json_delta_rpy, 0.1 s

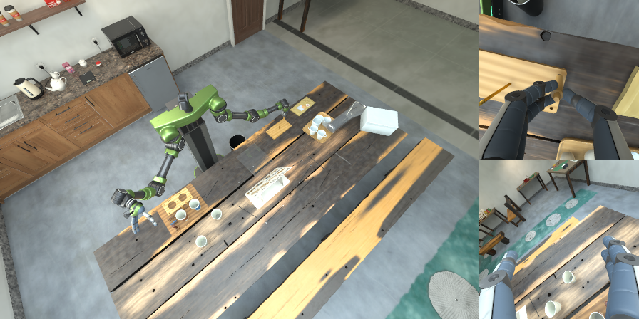R 578 -655 676, 84 -20 -51, -42 -83 -37, 126, tips 0 -75 146, 12 74 147, -12 74 147. L 232 916 97, 2 -6 -100, -13 99 -6, 5, tips 0 12 144, 12 -10 146, -12 -10 146. Base. Camera 1108 -285 1850, -39 24 -89, 63 78 -6

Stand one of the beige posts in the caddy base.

{"left": {"position": {"x": 0.1, "y": -1.0, "z": 0.2}, "rotation": {"roll": 0.2, "pitch": 0.3, "yaw": 0.0}, "grip": 0.00}}
